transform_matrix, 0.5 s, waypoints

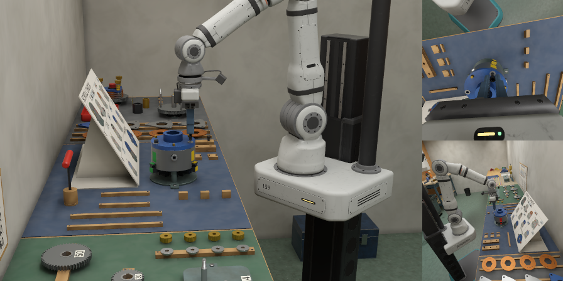R 388 -150 157, 0 0 -100, 68 73 0, 12. Base. Camera 1477 1013 611, -68 -67 -29, -71 71 1
matrix: -0.733 0.680 -0.002 0.388 0.680 0.733 0.004 -0.150 0.004 0.001 -1.000 0.157; gripper: 0.012
base: 0.000 0.000 0.000

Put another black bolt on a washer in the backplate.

matrix: -0.733 0.680 -0.008 0.388 0.680 0.733 -0.008 -0.150 0.000 -0.011 -1.000 0.146; gripper: 0.000
